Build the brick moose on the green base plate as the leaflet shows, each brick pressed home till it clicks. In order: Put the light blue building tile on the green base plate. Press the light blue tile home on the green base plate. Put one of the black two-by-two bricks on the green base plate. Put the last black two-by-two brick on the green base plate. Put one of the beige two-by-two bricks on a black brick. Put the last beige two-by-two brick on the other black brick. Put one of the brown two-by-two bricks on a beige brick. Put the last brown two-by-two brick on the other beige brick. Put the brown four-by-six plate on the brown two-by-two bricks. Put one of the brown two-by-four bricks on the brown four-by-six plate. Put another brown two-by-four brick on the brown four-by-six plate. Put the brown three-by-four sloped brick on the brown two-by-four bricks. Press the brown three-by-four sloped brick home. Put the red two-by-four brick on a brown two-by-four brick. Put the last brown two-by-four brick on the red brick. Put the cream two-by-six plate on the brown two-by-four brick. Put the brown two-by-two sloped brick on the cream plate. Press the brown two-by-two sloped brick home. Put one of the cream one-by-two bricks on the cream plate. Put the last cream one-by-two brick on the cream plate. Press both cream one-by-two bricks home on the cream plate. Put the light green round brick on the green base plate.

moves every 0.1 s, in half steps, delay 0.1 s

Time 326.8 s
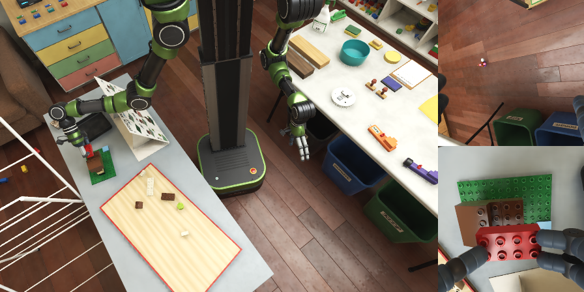C561 R328793405501600498459503591043t500470629i512531631m488531630e405731437 L580788398514584447479555581126t500575645i512426647m488427647e555740496

R501514502
R503510501
R503508501
hold
hold
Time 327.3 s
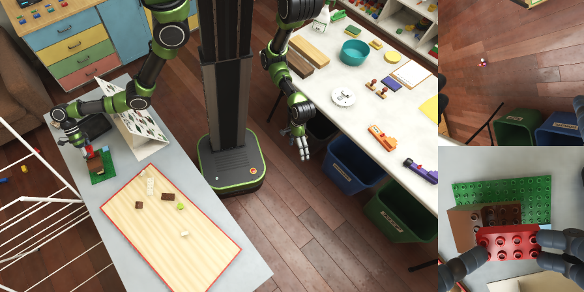C561 R328796405501600498459502591043t500470629i512531631m488531630e405731437 L580788398514584447479555581126t500575645i512426647m488427647e555740496

hold
R497502504
R497506506500498500500i500479491
R497516506
R500524504
R503524501
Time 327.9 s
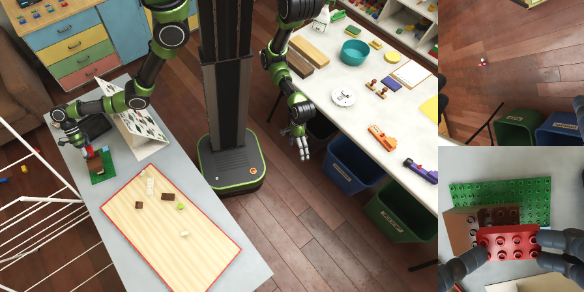C561 R327798406501600498459502591043t500470629i512531631m488531630e404730437 L580788398514584447479555581126t500575645i512426647m488427647e555740496

R504518498
R503512496
R504510498
R502512499
R503512501
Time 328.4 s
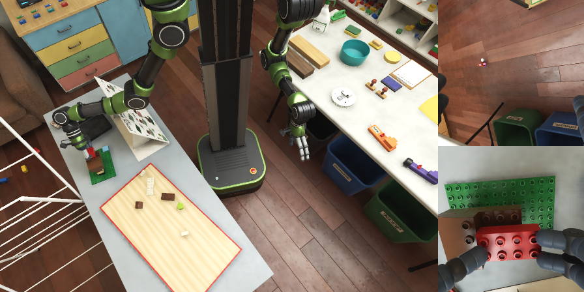C561 R327802405501600498459502591043t500470629i512531631m488531630e403729437 L580788398514584447479555581126t500575645i512426647m488427647e555740496

R503514501
R503516501
R503522501
R503526501
R504530503
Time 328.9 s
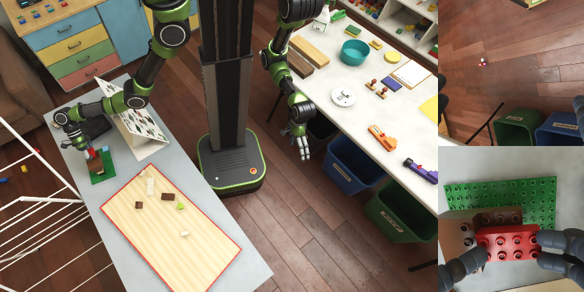C561 R327803405500600498459502591044t500470628i512531631m488531630e402729437 L581788398514584447478555581126t500575645i512426647m488427647e555740496

R505530502i500480492
R505532502
hold
hold
hold
R504512500t500519492i500485496m500488497
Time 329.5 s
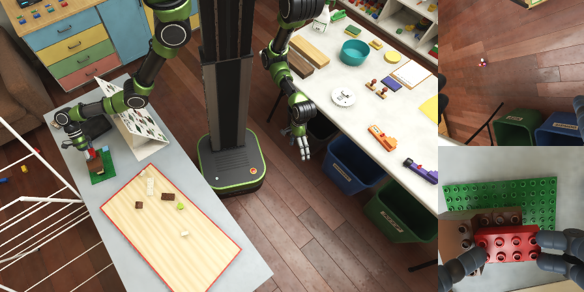C561 R327804405499600497458502591044t500469628i512530630m488530629e402729437 L581788399514584447478555581126t500575645i512426647m488427647e555740496

R503498501t500507498i500495499m500495499
R502496499t500499500i500501500m500500501
Rm500501501
Rt500499500
hold
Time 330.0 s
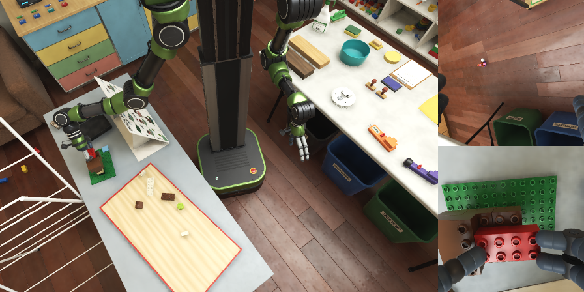C561 R327804405501600498459502591044t500469628i512530630m488530629e403729437 L580788398514584447479555581126t500575645i512426647m488427647e555740496

hold
hold
R501494502m500500499
R501488502
R501478502i500501501
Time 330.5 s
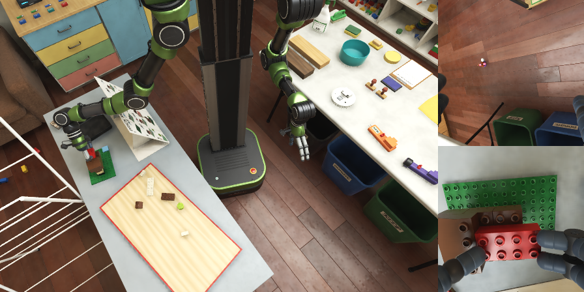C561 R327803405501600498458502591045t500468628i512531630m488531629e403729437 L580788398514584447479555581126t500575645i512426647m488427647e555740496

R506468499t500499501m500501501
R529458487500494500500
R560454473500488500500t500499501
R597460453500476500500m500500501
R622472440500468500500m500500501
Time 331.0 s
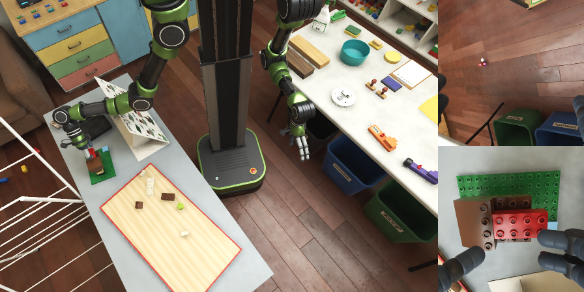C561 R333796402500600498455502589048t500467629i512532631m488532630e407732436 L580788398514584447479555581126t500575645i512426647m488427647e555740496

R638484431499460498500 L503500501
R641492430499456498500
R642500431499452498500
R642504431499452498500
R641508430500452500500
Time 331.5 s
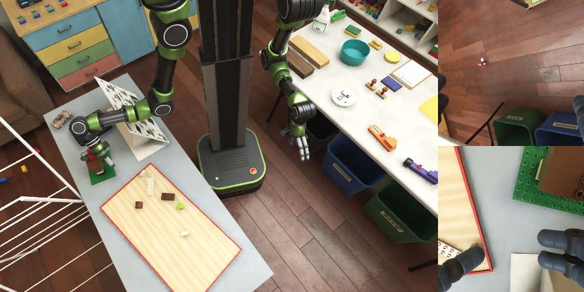C561 R361793388501600498430502572048t500467629i512532631m488532631e426740435 L580788398514584447479555581126t500575645i512426647m488427647e555740496

R639512429500452500500
R639516429500452500500
R640520430499452498500
R641524432499452498500
R640530435498454496500
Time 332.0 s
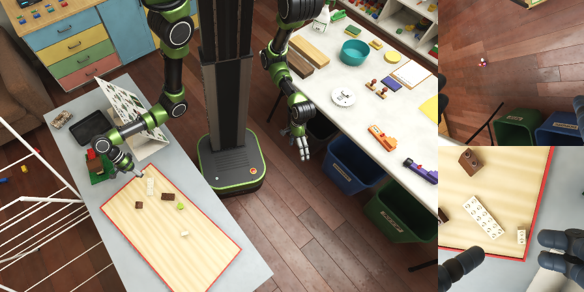C561 R391797372501600499410501543048t500467629i512532631m488532631e440743435 L580788398514584447479555581126t500575645i512426647m488427647e555740496

R637538434499456498500
R632548437499458498500
R617558443499466498500
R595562452499474498500
R565562468
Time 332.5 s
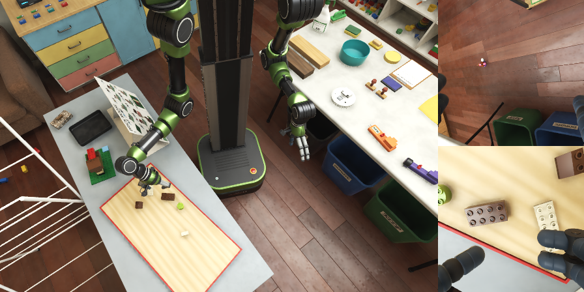C561 R418806359501600500401501514048t500467629i512532631m488532631e446744434 L581788398514584447479555581126t500575645i512426647m488427647e555740496

R538554482
R519536492
hold
hold
hold
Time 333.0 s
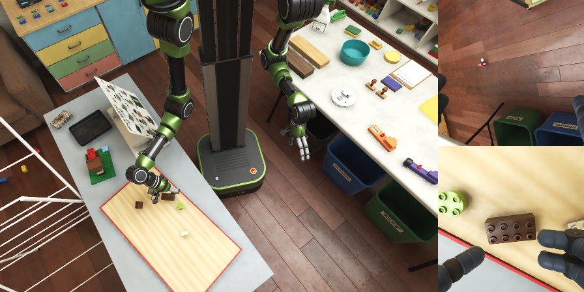C561 R425815355502600500401502510048t500467629i512532631m488532631e447744432 L580788398514584447479555581126t500575645i512426647m488427647e555740497

R501518502500494500500
R501536502500490500500
R501544502
R500538500
R499526503
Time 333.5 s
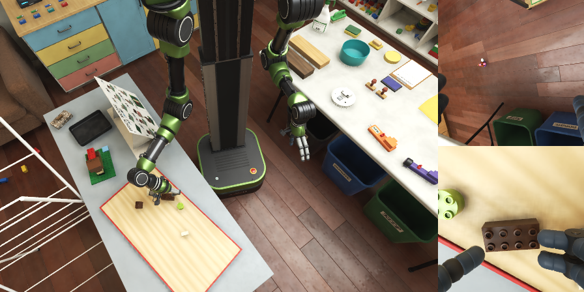C561 R425820355502600500400502506048t500467629i512532631m488532631e446743430 L581788398514584447479555581126t500575645i512426647m488427647e555740496

R499518503
hold
hold
hold
Rt500504500i500496500m500496500
Rt500505500i500495500m500495500
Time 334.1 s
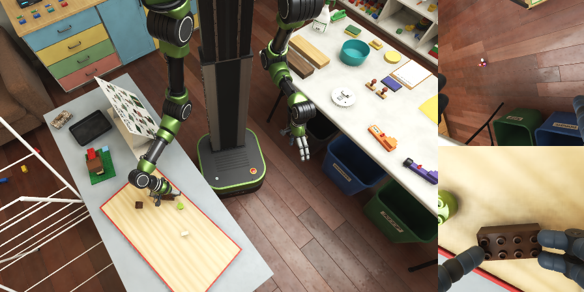C561 R425824355502600500400502506048t500467629i512532631m488532631e445743429 L581788398514584447479555581126t500575645i512426647m488427647e555740496

Rt500505500i500495500m500495500
R501500502t500501500i500499500m500499500
Rt500510496i500493497m500493497
Rt500518490i500487494m500487494
Rt500524486i500482492m500482492
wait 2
R501488502
R499472503
R489442508499498498500
